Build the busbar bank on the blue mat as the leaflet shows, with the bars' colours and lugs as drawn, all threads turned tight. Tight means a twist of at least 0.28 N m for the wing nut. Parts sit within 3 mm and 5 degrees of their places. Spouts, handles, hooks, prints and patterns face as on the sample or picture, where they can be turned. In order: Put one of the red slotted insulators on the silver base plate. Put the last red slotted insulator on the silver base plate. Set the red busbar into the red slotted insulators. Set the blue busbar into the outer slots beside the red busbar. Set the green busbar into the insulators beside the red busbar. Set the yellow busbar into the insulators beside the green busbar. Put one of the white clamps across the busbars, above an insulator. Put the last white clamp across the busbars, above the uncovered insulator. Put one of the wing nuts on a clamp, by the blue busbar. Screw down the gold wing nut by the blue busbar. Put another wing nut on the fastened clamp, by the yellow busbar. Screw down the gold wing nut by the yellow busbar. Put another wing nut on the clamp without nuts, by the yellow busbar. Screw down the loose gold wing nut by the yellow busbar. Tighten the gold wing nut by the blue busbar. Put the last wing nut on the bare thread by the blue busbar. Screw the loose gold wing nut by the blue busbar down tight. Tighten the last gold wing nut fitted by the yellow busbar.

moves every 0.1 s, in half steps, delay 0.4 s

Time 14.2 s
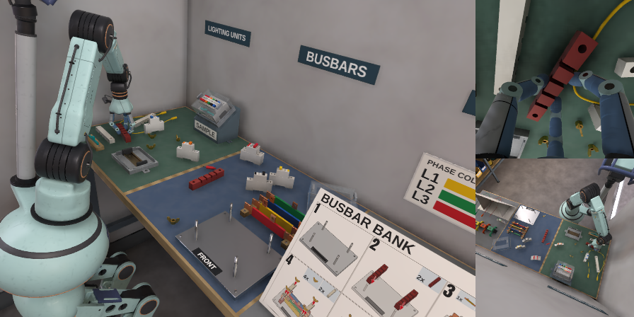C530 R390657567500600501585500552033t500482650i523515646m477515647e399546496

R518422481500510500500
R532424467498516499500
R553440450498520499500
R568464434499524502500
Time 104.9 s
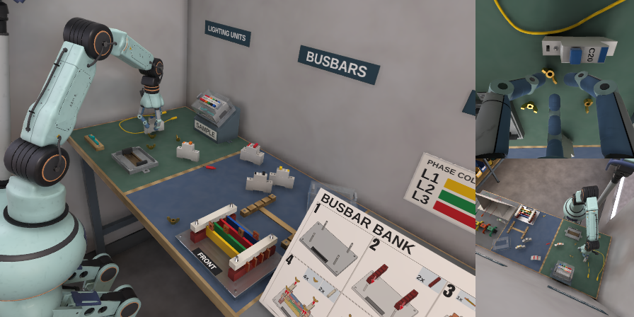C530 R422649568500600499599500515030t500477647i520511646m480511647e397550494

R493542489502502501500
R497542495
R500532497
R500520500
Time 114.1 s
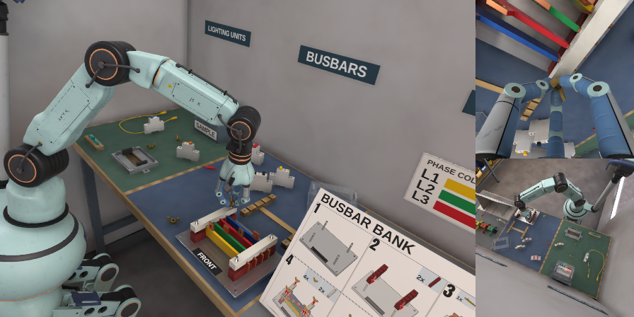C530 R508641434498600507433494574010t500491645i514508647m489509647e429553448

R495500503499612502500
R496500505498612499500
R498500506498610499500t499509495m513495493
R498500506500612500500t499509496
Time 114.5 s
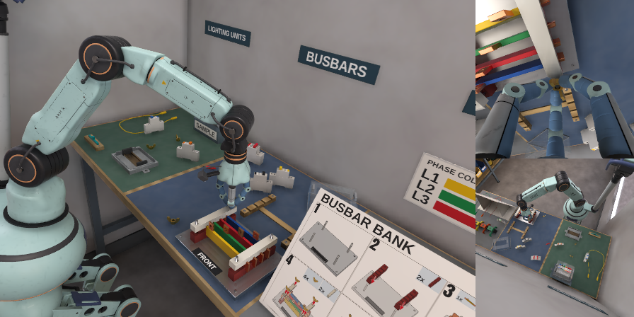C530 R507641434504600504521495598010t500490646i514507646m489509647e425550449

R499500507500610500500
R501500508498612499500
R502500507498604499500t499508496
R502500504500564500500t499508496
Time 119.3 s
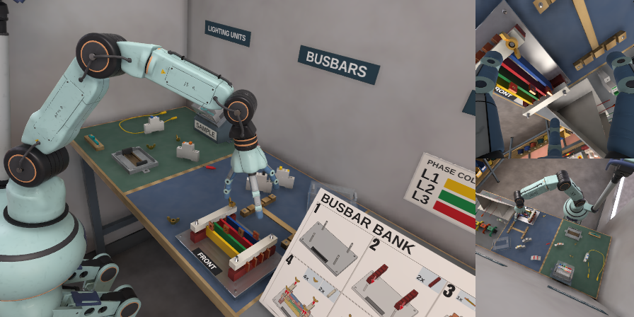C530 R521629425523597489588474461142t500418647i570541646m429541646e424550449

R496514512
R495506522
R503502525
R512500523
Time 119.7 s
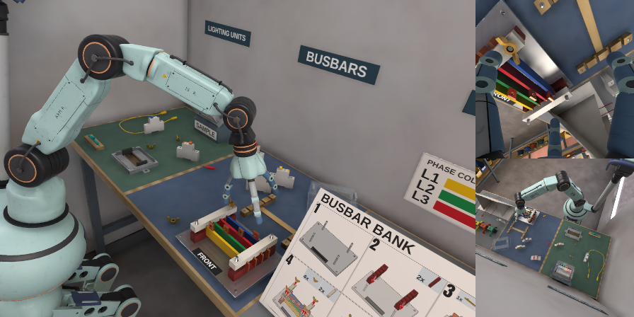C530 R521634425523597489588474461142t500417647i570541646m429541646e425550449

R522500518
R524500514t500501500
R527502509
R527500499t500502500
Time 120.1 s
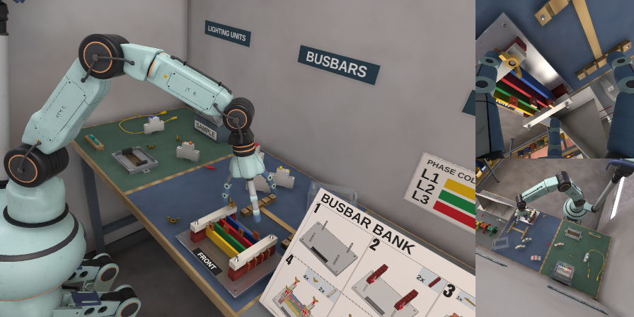C530 R521635430523597489588474461142t500417647i570541646m429541646e425550450

R523502490
R518500484t500503501
R512500479t500504501
R504500475
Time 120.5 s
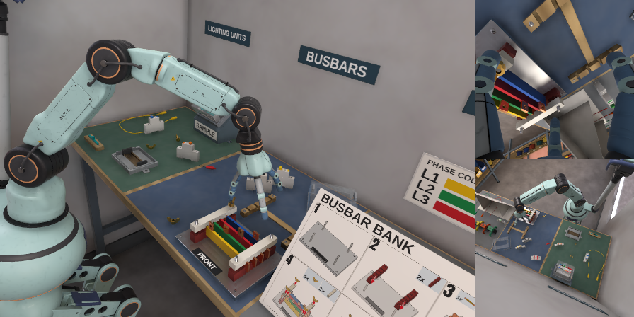C530 R526635432523597489588474461142t500416646i570541646m429541646e428553451

R494500475t500505501
R487500474t500504501
R481500479t500503501
R476500486t500500501
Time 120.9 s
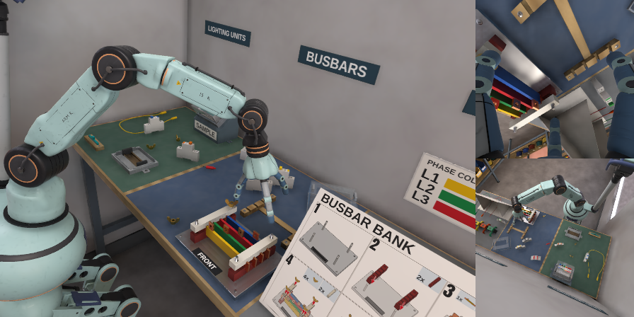C530 R530635428523597489588474461142t500417646i570541646m429541646e432556449

R472502493
R473502501t500497500
R477500510t500496499
R482500516t500495498
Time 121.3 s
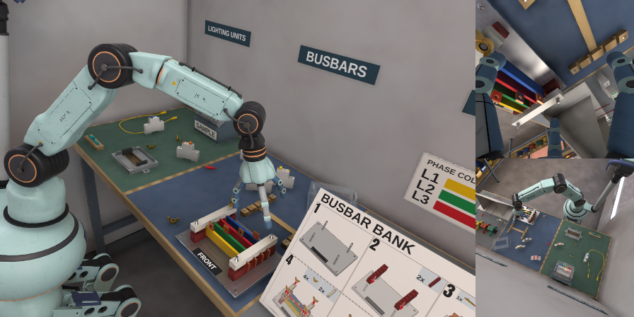C530 R527635424524597489588474460142t500422647i570541646m429541646e430555447

R490498522t500495498
R497500526t500495498
R506500525
R514500524t500496498
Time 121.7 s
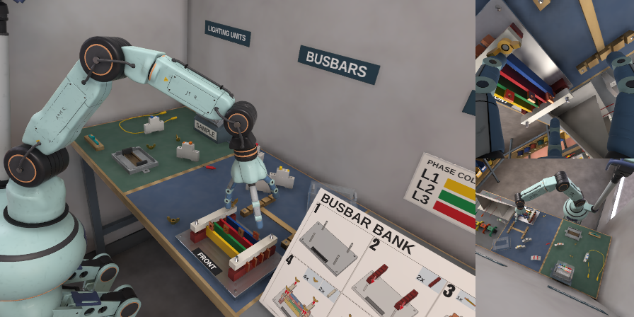C530 R521636424524597489588474461142t500422648i570541646m429541646e426551448

R521500519t500497499
R524502514
R525502507t500501500
R526500500t500503501
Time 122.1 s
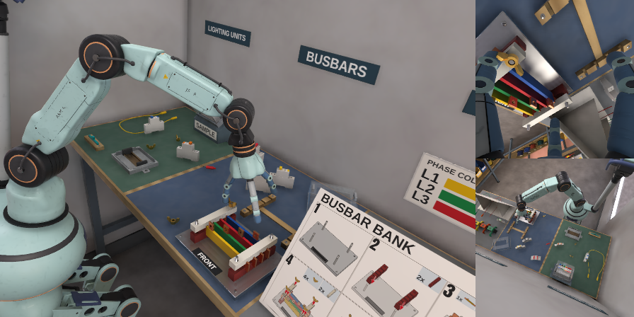C530 R521636429524597489588474461142t500417646i570541646m429541646e425550450

R523500490
R518500484t500504502
R510500478t500505502
R504500475t500506503
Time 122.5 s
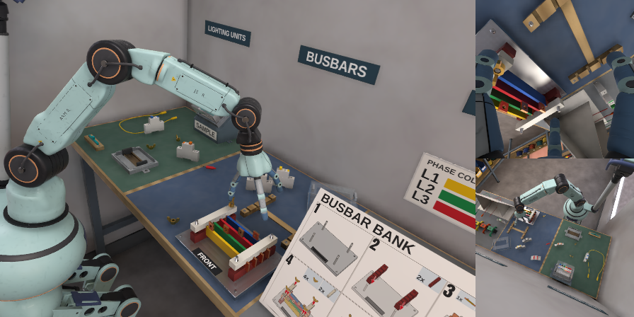C530 R526636432523597489589474461142t500414645i570541646m429541646e429553450

R496500476t500506503
R487502474t500505502
R479502478
R476500486
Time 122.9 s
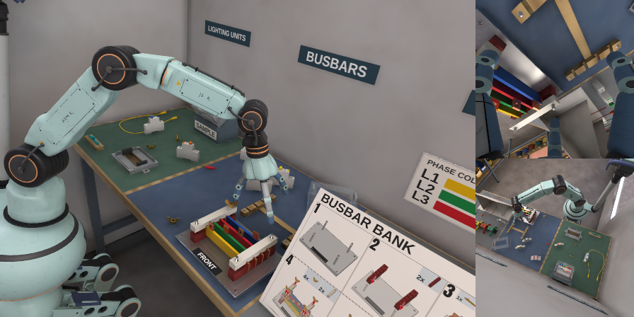C530 R529636428523597489588474461142t500415645i570541646m429541646e432556449

R474500494
R474500500t500497499
R477500510
R483500515t500495498
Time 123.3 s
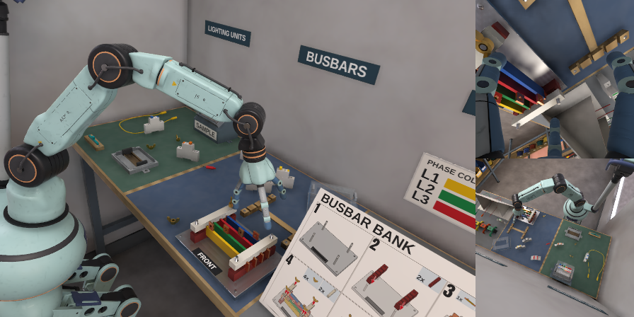C530 R526636424524597489588474460142t500422648i570541646m429541646e430555447

R493500512t500495498
R498500506t500495498
Rt500495498
hold
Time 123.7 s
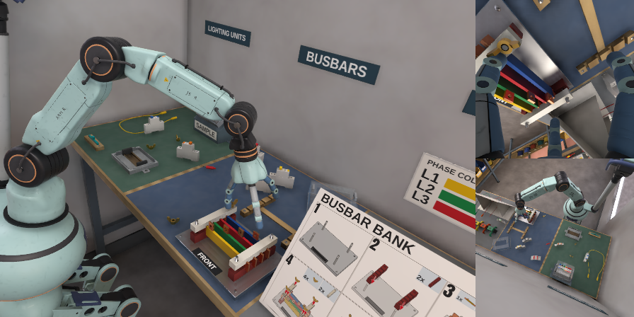C530 R521636424524597489588474461142t500422648i570541646m429541646e426551448

hold
hold
hold
R497500510
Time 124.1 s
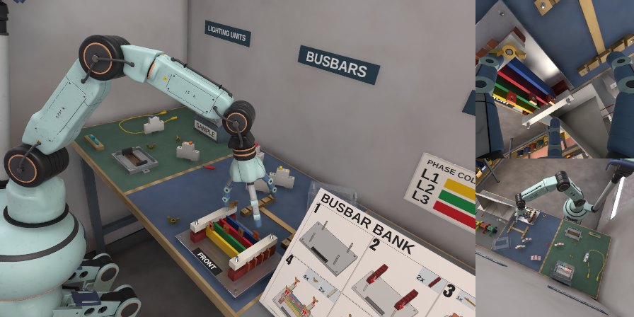C530 R521636425524597489588474461142t500418647i570541646m429541646e425551449

R496500520
R503500525
R511500524
R518500519t500499499
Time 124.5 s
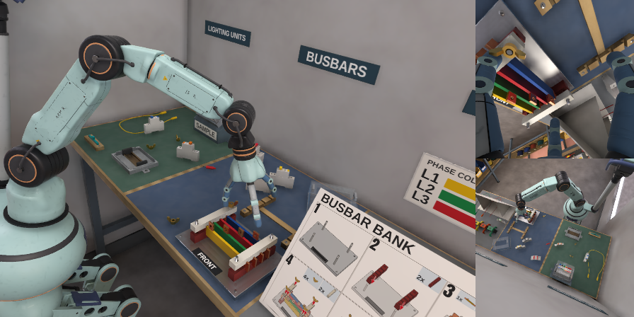C530 R521636425524597489588474461142t500417646i570541646m429541646e425551449

R523500516
R525500507t500502500
R526500500t500503501
R523502490t500504502
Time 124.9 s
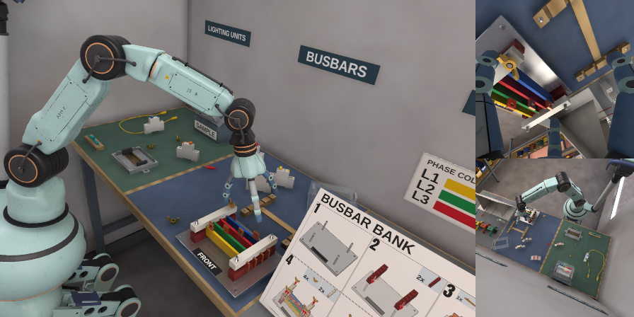C530 R522636431524597489588474461142t500416646i570541646m429541646e425551450

R520500485t500504502
R514500480t500505502
R506500477t500505502
R499500476t500505502
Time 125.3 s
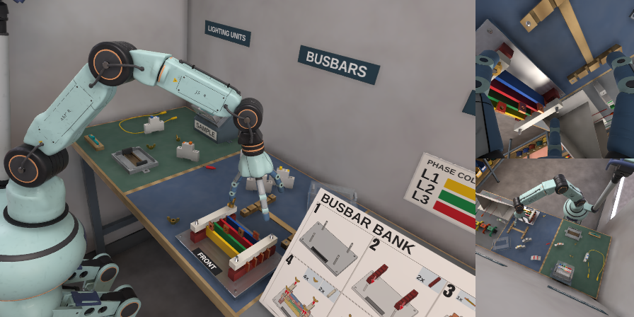C530 R527636432523597489588474461142t500415645i570541646m429541646e430554450

R492502475t500504502
R485502477t500504502
R478500482t500502501
R473500491t500499500
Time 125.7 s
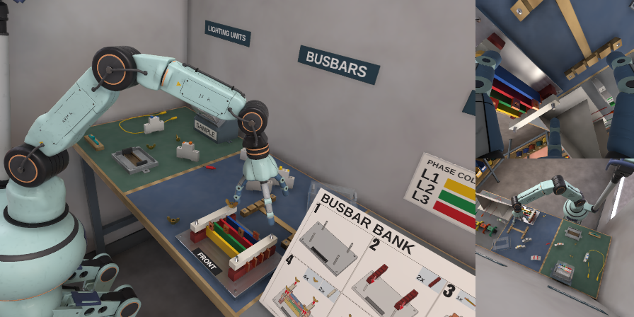C530 R530636428523597489588474461142t500417646i570541646m429541646e432556448

R474500497
R476500504t500496499
R478500511
R483500517t500495498
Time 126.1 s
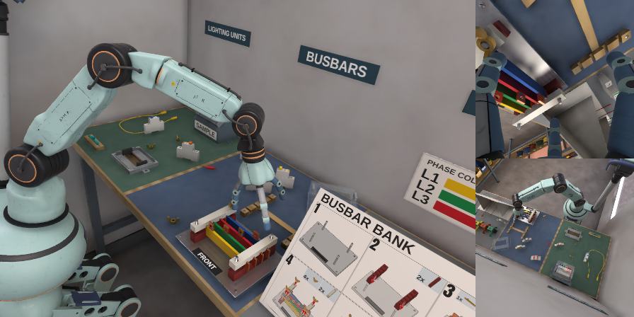C530 R526636423524597489588474461142t500423648i570541646m429541646e430554447

R491500521t500495498
R498500524
R506500528t500496498
R513500526
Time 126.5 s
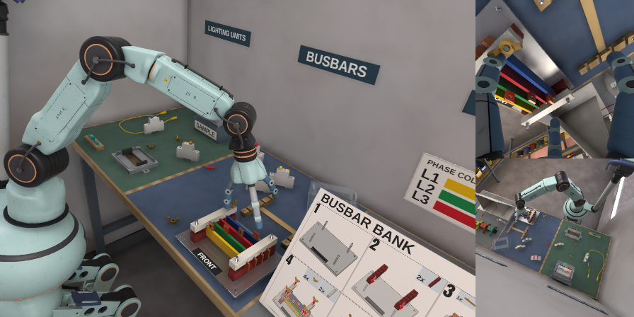C530 R521636424524597489588474461142t500421648i570541646m429541646e426551448

R518500519
R524500512
R526500506
R524500499t500502500
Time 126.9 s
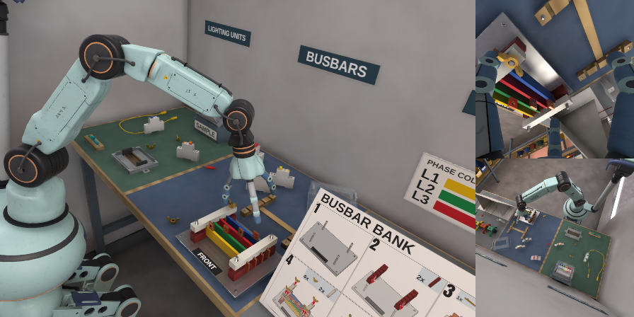C530 R521636430524597489588474461142t500417646i570541646m429541646e425550450

R522500492t500503501
R520500485
R514502480t500504502
R506500477t500505502
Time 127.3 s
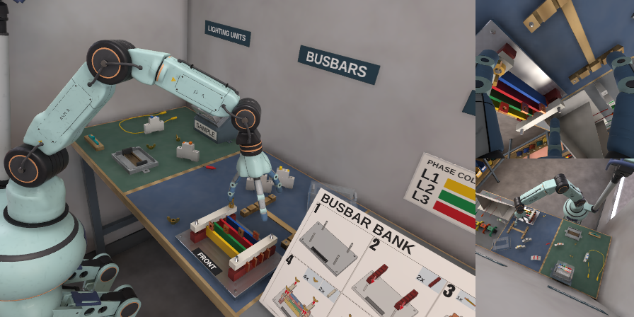C530 R526636432523597489588474461142t500414645i570541646m429541646e429553451

R499500476t500506503
R489502476t500506502
R484500479t500505502
R490498487
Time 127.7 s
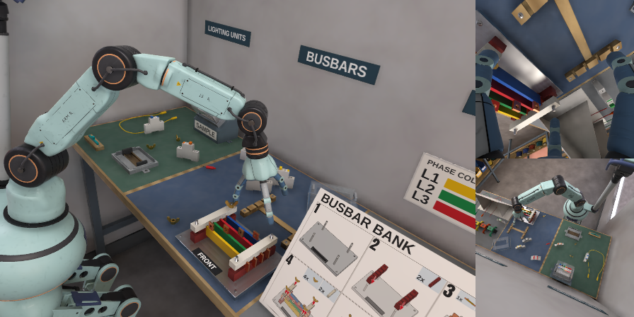C530 R529636429523597489588475461142t500414645i570541646m429541646e432556449

R499496494
R504486501t500499500
R506476505t500498499
R505474507t500497499
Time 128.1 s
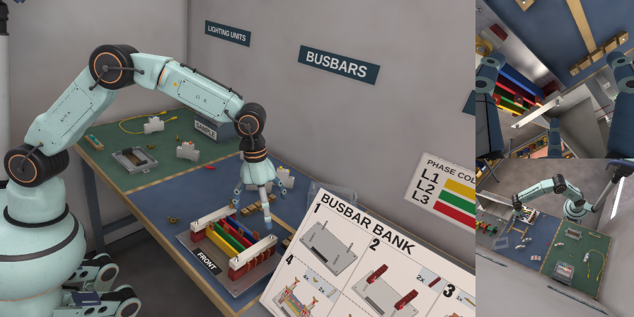C530 R527636424524597489588474460142t500422648i570541646m429541646e431555447

R503478505
R502486501
hold
R500500500
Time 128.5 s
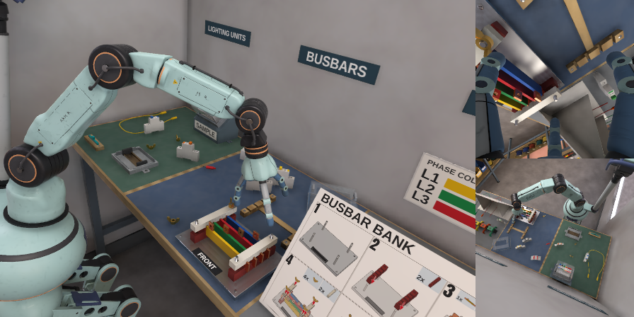C530 R528633425524597489588474461142t500420647i570541646m429541646e431555447

hold
R497500503500498500500t500505500i494496500m506496500
R482498522498490496500t500512500i489493500m511493500
R463496542498478490500t500512500i489494500m511494500
R445494561496468486500t500509500i490494500m510494500
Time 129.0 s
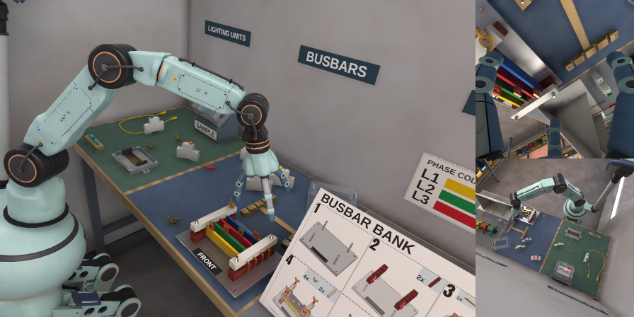C530 R529630425524597489588474461142t500418647i570541646m429541646e431555447

R435494574495462483500t500506500i489494500m510494500
R430494580494460482500t500505500i489494500m510494500
R428494580494460482500t500505499i490494500m510494500
R428494580494460485500t500507499i490494500m510494500
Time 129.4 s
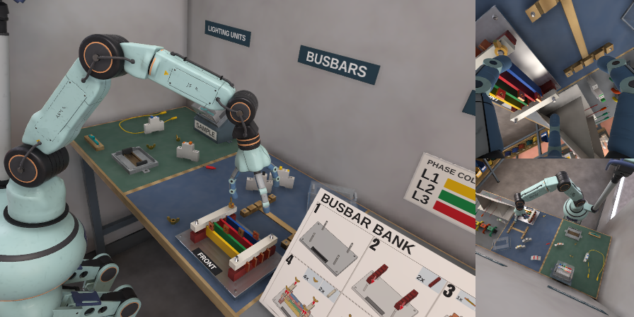C530 R523630431530595491591469472122t500430647i560534647m440535647e425550450

R429496579494458485500t500508500i489494500m511494500
R432496578494460488500t500509500i490494500m510494500
R432496578495460491500t500509500i490494500m510494500
R430498580494458495500t500509500i490494500m510494500
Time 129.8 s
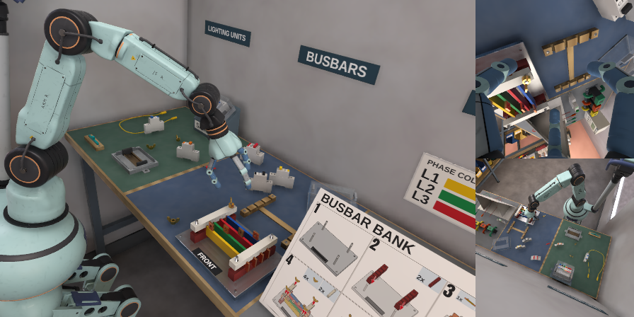C530 R508629449545589497590455502100t500437647i548527647m452528647e404540457

R432500578493460499500t500509500i490494500m510494500
R432500581492460501500t500512500i489494500m511494500
R432500581490460502500t500512500i489494500m511494500
R432502581489460507500t500512500i496498500m509495500
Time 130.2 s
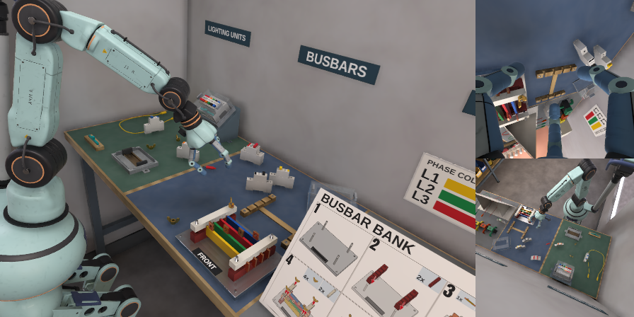C530 R493628466552585508580448531074t500448647i536521647m463521647e386535458

R432502581488460508500t500512500i495497500m505497500
R432504581487460510500t500512500m503498500
R432504581484460513500t500503499i495497498m505497498
R435504581482460516500t500513495i481489491m519489491
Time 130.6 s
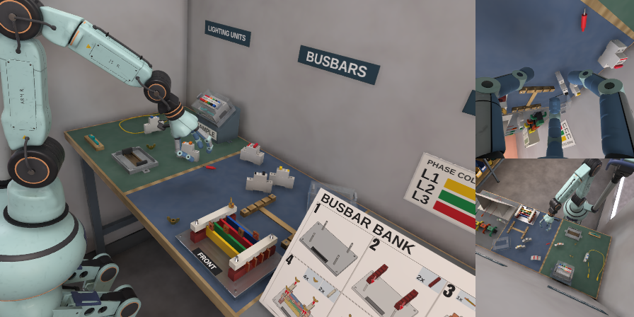C530 R477628484548586517566452557047t500462647i524514647m476514647e374533456

R435506584481460518500t500504499i495497498m505497498
R435508584479460519500t500516494i484491491m516491491
R433510583479460519500t500498503i510506505m490506505
R432512584478458521500
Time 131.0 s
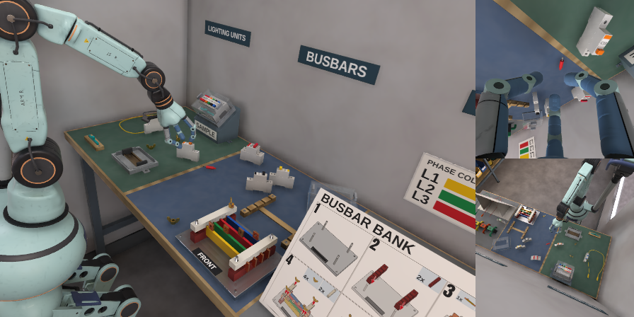C530 R462629502536591519549464580032t500472646i519511646m481511646e372533452

R436514582478460521500i512507506
R436522582481458518500
R437536578482456516500
R445556569487456513500
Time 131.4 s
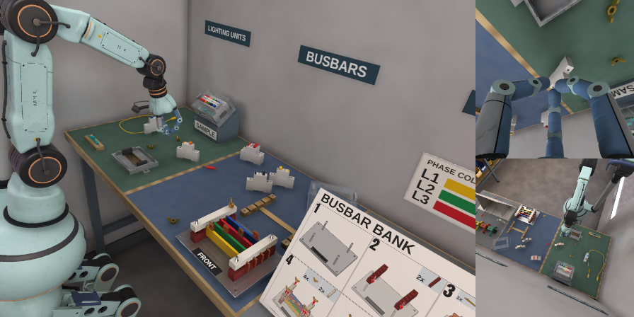C530 R446631519519598512524483596013t500482644i511506643m490506643e380533454

R455568556494458511500
R470562537499466507500
R481548523500476503500
R488526511
